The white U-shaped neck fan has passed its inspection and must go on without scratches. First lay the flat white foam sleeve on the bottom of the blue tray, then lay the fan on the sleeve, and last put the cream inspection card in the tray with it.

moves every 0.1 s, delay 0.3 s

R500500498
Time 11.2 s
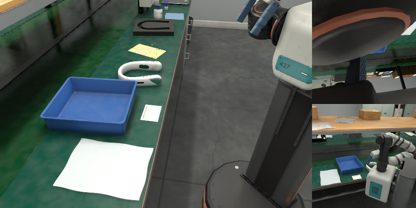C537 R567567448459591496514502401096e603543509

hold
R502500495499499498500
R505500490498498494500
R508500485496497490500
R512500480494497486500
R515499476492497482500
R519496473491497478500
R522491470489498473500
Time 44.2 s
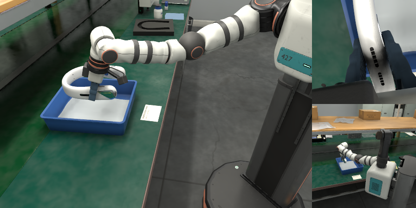C537 R445626418469595500500500600027e528582429

R502521500e500522500
R502519500e500521500
R502520500e500522500
R502520500e500522500
R502518500e500521500
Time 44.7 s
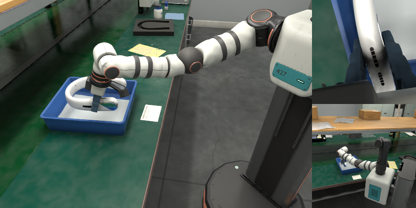C537 R445638418470595500500500600027e528594429

R502515500e499520500
R502510500e499515500
R502505501
hold
hold
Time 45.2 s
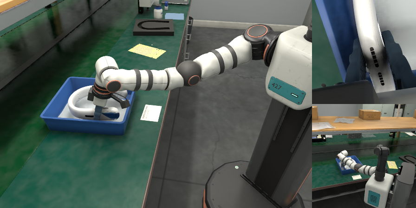C537 R445648417470595500500500600027e528605428

hold
R501508501501500501500
R501516502
R501515501
R502510500500501500515
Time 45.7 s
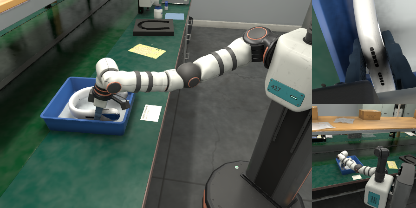C537 R445651418469595500500500600027e528606429

R503505500
R502501500
hold
hold
hold
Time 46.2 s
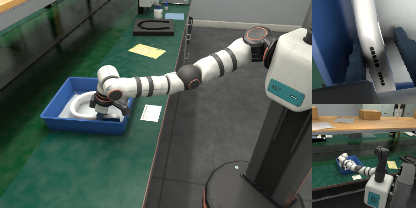C537 R445655418469595500501500600042e528608429

hold
hold
hold
R502499500
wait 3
R502495499
R502492497
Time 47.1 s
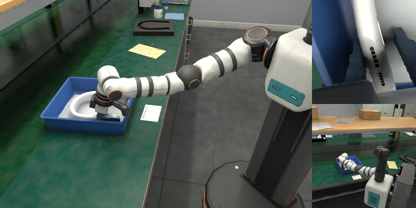C537 R445655418469595500501500600042e528608429

hold
hold
R501499500
hold
hold
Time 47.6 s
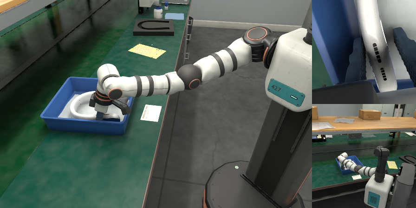C537 R445653417469595500501500600042e528607428

hold
R502495500
R502490500e500494501
R501484500e501485501
R501479500e500481501
R502478500e500482501
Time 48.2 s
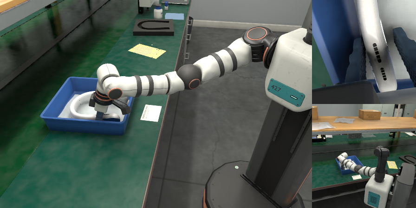C537 R445652417469595500501500600042e528606429

R502480500e500482501
R501481500e500481501
R501482500e500483501
R501484500e501484501
R501484500e501483501
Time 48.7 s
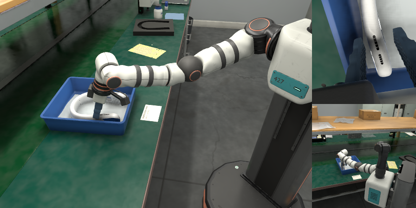C537 R445641417469595500501500600042e528596428

R502483500e500483501
R502481500e500483501
R502483500e500484501
R501483500e500483501
R501483500e500483501
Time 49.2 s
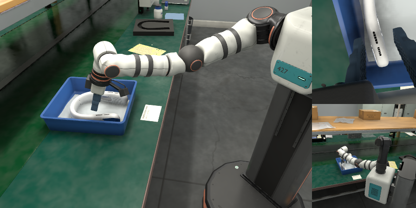C537 R445631417469595500501500600042e528587429

R502483500e500484501
R502484500e500484501
R501483499e501482501
R501483499e500482500
R502484500e500484501
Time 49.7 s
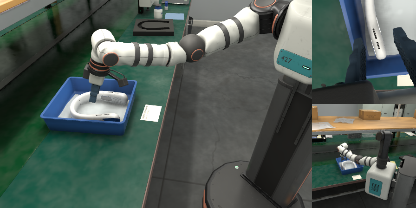C537 R445623418469595500501500600042e528579429

R502483500e500484501
R502483500e500484501
R502487500e501485501
Re501489501
hold
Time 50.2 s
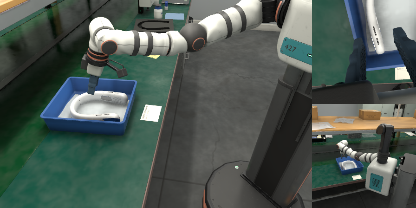C537 R445614417469595500501500600042e528570429

hold
hold
hold
R507504503499507500500
R513510506498515498504
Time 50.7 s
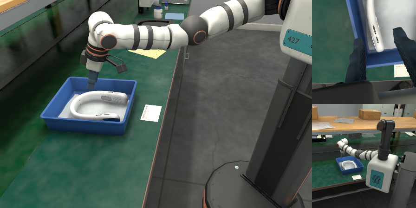C537 R445612417469595500501500600042e528567429

R516512507498517497500
R517512508498517497510
R517511508497518498500
R518510508497518498506
R519509508498517497500
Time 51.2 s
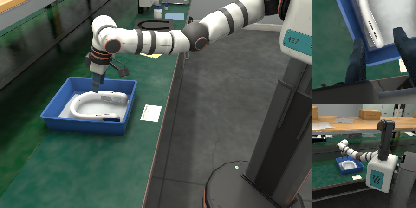C537 R451617420473596504525503597052e531576431

R519509508498517497506
R519509509497517497500
R520509509497517497507
R520509509497518497500
R520508509497518497506
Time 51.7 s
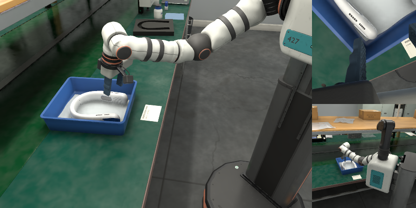C537 R459623424478597507553505585064e536585436

R520508509498517497500
R520509508498517497506
R520510509498517497500
R520510509497517498506
R519511509497517498500
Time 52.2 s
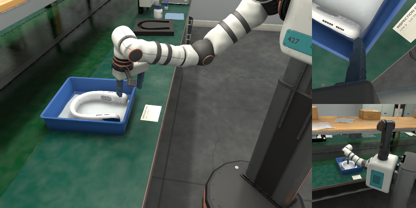C537 R470628430486599509580506559083e541593442

R518512509498518497506
R517514509498518497500
R517515509497517497500
R516516510497517498500
R514517510497517498500
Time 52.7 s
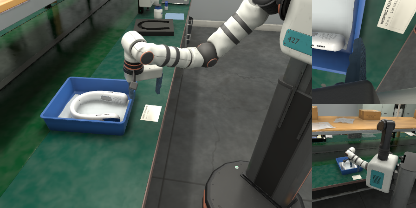C537 R479634435493599508595505532095e546598451

R513518511497517498500
R512519511497517498500
R509518510497515499500
R506515508497512499500
R504508504498506499500
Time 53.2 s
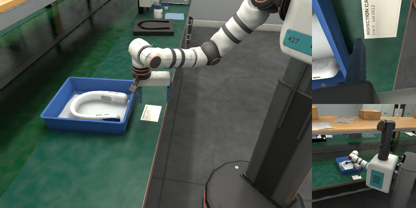C537 R487645441499600503600501495095e552601462

R502502501
R501500500500500500500
hold
R500501499
R495508500
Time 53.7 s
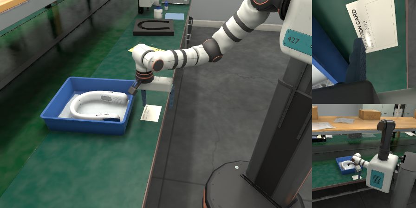C537 R489650443500600500599500484095e553601465

R490515501
R491517501
R494514500
R498511500
R501508500
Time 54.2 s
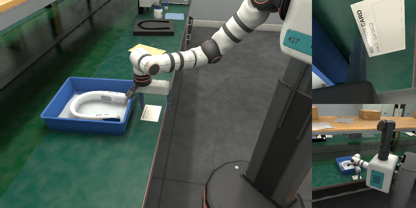C537 R485656444501600500599499484095e551601461

R501504500
hold
hold
hold
R501499500
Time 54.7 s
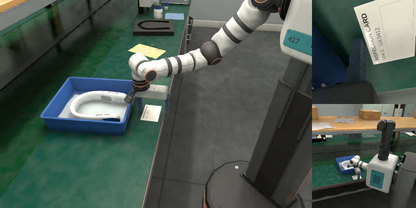C537 R485659444500600500599500484095e551601460

R504499499
R507499498
R509499498
R509499498
R508500499
R508500499
R508500499
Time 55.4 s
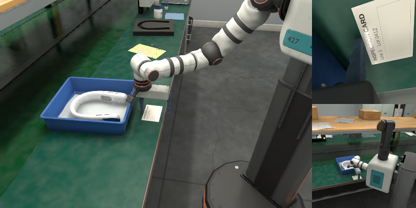C537 R488659443500600500599500484095e554602461

R509500498
R509500498
R508500498
R508500499
R508500499
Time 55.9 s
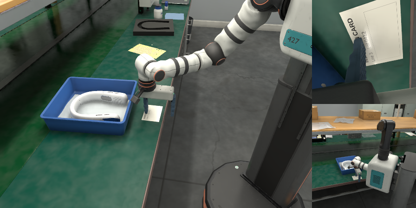C537 R492659443500600500599500484095e557603464

R508500498
R508499498
R504496499
R500493500
R499487500
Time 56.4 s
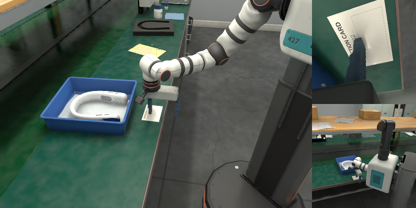C537 R496659442500600500599500484095e560604466

R500484500
R501489500
R501496499
hold
hold
